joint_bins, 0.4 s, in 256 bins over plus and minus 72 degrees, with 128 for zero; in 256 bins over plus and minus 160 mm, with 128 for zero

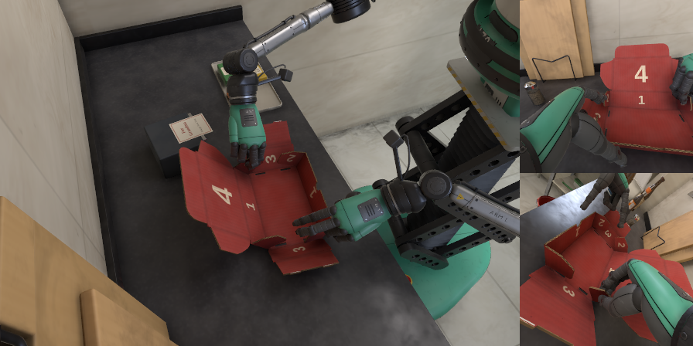R joints 65 18 -63 62 90 -65 -71, 569 3 52, 13 7 -99, -13 99 5, 0, tips 16 40 123, 23 53 125, 8 52 124, -10 40 63, -21 39 57. L joints -9 46 -20 132 -12 -50 95, 450 179 71, 45 -41 -80, -85 -48 -23, 96, tips 15 12 123, 24 -105 124, 6 -106 125, -10 -40 66, -21 -39 60. Torso joints 248. Base. Camera 632 571 743, -9 -61 -79, -99 15 0

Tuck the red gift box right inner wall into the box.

113 153 116 179 81 171 157 0 128 128 128 128 128 128 128 128 128 128 128 126 128 128 127 128 128 128 128 128 128 128 255 128 128 128 128 128 128 128 128 128 128 128 128 128 128 128 128 128 128 128
